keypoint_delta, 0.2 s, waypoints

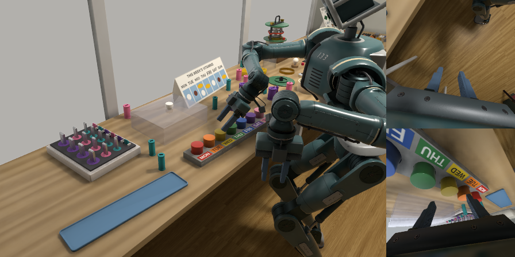R 115 591 1075, -59 80 -8, 13 0 -99, 73. L 215 532 674, -1 100 0, 99 1 -16, 37. Base. Camera 685, 0 50 87, 100 0 0

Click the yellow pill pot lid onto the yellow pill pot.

R497445509513511537522511467 L500500500535501494465500506
